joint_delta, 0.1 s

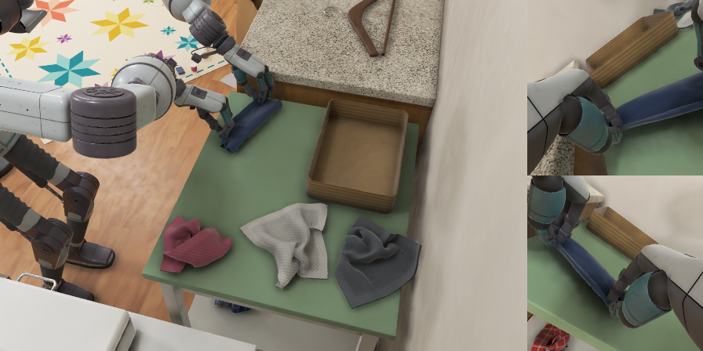R joints 125 9 -118 117 -145 86 -58, 629 154 39, 24 0 -97, 97 1 24, 0, tips 20 56 150, 30 70 155, 6 63 152. L joints 88 74 -77 121 31 -45 60, 699 316 39, 23 -4 -97, -96 16 -23, 0, tips 21 -53 151, 29 -70 154, 5 -65 153. Torso joints 401. Camera 1004 -855 1079, -16 63 -76, 97 23 -1

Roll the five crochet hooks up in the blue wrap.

R496501512491530496495500t504519492i499480491m500497498 L513497494491543500458500t504479491i500518493m501505497
